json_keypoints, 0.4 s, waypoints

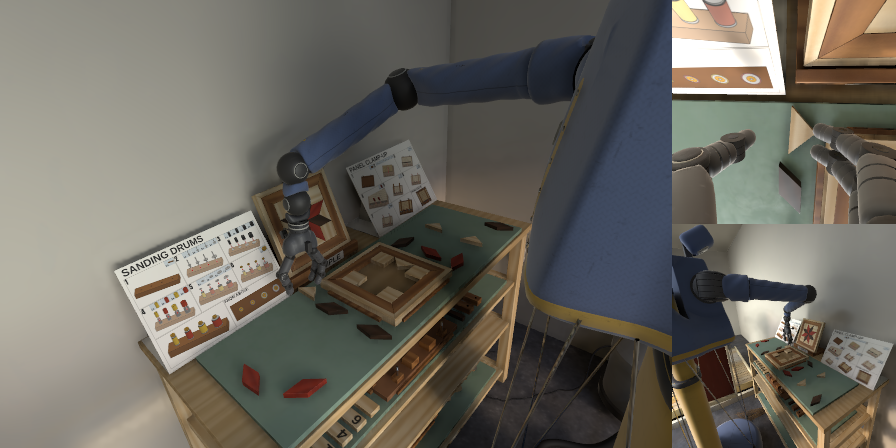R 787 -13 72, 3 10 -99, -30 -95 -10, 73, tips 0 -48 176, 15 47 178, -15 47 178. Camera 132 752 773, 49 -74 -46, -86 -51 -10
{"arm": {"points": [783.2, -24.1, 191.3, 800.7, 31.6, 76.6, 773.1, -56.8, 67.2], "thumb": [0.0, -48.5, 176.3], "index": [15.2, 47.1, 177.7], "middle": [-15.2, 47.2, 177.7]}}

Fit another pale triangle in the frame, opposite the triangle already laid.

{"arm": {"points": [783.9, -22.6, 170.8, 801.6, 33.0, 56.2, 774.3, -54.8, 46.7], "thumb": [0.0, -47.5, 175.4], "index": [15.2, 46.7, 177.5], "middle": [-15.2, 46.8, 177.6]}}
